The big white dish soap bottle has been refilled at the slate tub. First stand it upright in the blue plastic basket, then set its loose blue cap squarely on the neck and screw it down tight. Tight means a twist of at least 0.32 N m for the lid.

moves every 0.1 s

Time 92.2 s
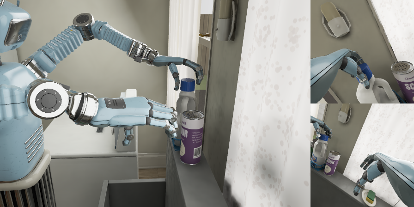C520 R496569380516593532594476523086t517538627i525641627m507641628r489641622l472644606e386535323 L532566481528593476405531510071t516454628i525366627m506367628r488366623l472363606e423516536

hold
Lt500495500i500505500m500505500r500505500l500505500
Lt500501500i500505500m500505500r500505500l500505500
Li500505500m500505500r500505500l500505500
Lt500499500i499500500m500500499r500505500l500505500
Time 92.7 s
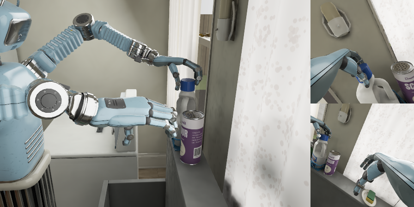C520 R495569380516593532594476523086t517538627i525641627m506641628r489641622l472644606e386535323 L532566481528593476405531510061t516451628i525374627m506374628r488374622l472372606e423516536

Lt500492500i500502500m500500499
Lt500485500i499506500m500502499r500502500
Lt501481500i499511500m500506500
Lt501484500i499512500m500507500
Lt501485499i499514500m500509500r500502500l500502500
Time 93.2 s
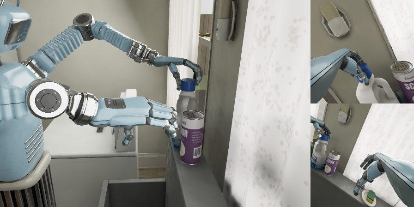C520 R495569380516593532594476523086t517538627i525641627m506641628r489641622l472644606e386535323 L532566481528593476405531510054t516443629i525373627m506372627r488377622l472375606e423517537

Li499514499
hold
L500500501
hold
Lt500489499i499511500m500507500
Lt500496500i500504500m500503500
Lt500501500i500499500m500499500r500499500l500499500
Lt500503500i500497500m500497500r500497500l500497500
Lt500504500i500495500m500495500r500494500l500494500
L500500500t500508500i500494500m500494500r500488500l500488500
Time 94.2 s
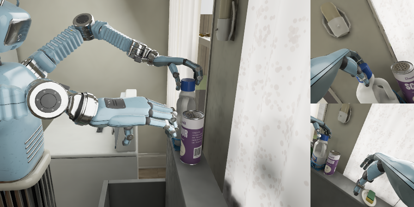C520 R495569380516593532594476523086t517538627i525641627m506641628r489641622l472644606e386535323 L532566481528593476405531509063t516448629i525369628m506368628r488374623l472372606e423517537

Lt500509499i500496500m500497500
Lt500509499
Lt500503499
hold
Lt500498500
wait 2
Lt500495500i500505500m500505500r500505500l500505500
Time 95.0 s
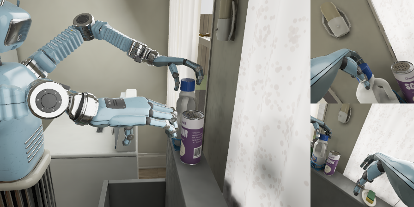C520 R496569380516593532594476523086t517538627i525641627m506641628r489641622l472644606e386535323 L532566481528593476405531510072t516455628i525367628m506366628r488366623l472364606e423517537

hold
Lt500495500i500505500m500505500r500505500l500505500
Lt499500500i500505500m500505500r500505500l500505500
Lt500501500i500505500m500505500r500505500l500505500
Li500505500m500505500r500505500l500505500
Lt500494501i500502500m500500499r500504500
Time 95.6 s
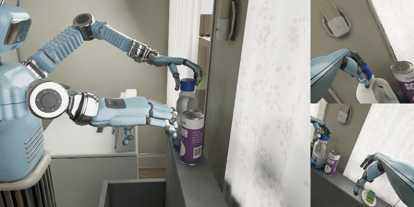C520 R496569380516593532594476523086t517538627i525641627m506641628r489641622l472644606e386535323 L532566481528593476405531510061t516452628i525375628m506374628r488376622l472374606e423517537

Lt500486500i499505500m500502499
Lt500481499i499509499m500504499
Lt501484499i499510499m500506499
Lt501485499i499514499m500509499r500502500l500502500
hold
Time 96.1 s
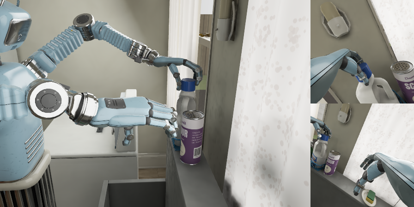C520 R495569380516593532594476523086t517538627i525641627m506641628r489641622l472644606e386535323 L532566481528593476405531510055t516445628i525374627m506373627r489379622l472377606e423517537

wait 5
L499498501
hold
hold
Lt500489500i499511500m500508500
Lt500496500i500504500m500503500
Lt500501500i500499500m500499500r500499500l500499500
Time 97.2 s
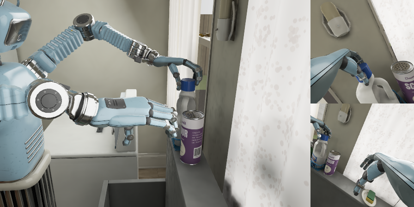C520 R496569380516593532594476523086t517538627i525641627m506641628r489641622l472644606e386535323 L532566481528593476405531510055t516445629i525374628m506373627r489379623l472377606e423517537

Lt500503500i500497500m500497500r500497500l500497500
Lt500504500i500495500m500495500r500494500l500494500
Lt500508500i500493500m500493500r500488500l501491500
Lt500509499i500495500m500497500
Li500498500l500494500
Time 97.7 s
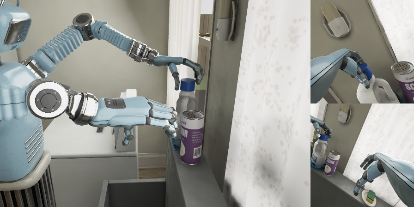C520 R495569380516593532594476523086t517538627i525641627m506641628r489641622l472644606e386535323 L532565481528593476405531510071t516454628i525366628m506366627r488368623l473368607e423516537

Lt500502499l500496500
Lt500499500r500499500
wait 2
L500500500
Lt500496500i500504500m500505500r500504500l500504500
Li500505500r500505500
Lt500495500m500505500r500505500l500504500
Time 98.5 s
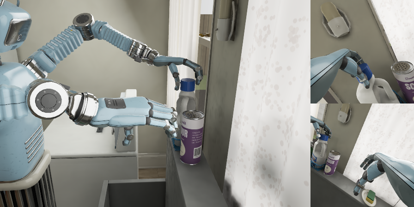C520 R495569380516593532594476523086t517538627i525641627m507641628r489641622l472644606e386535323 L532566481528593476405531510065t516452628i525370628m506371627r489370623l473368607e423516536

Lt500495500i500505500m500505500r500505500l500504500
Lt501500500i500505500m500505500r500505500l500504500
Lt500501500i500505500m500500499r500505500l500504500
Lt500498500i500501500m500501500r500504500l500505500
Lt500490500i499504500m500502500
Lt500483500i499508500m500505500
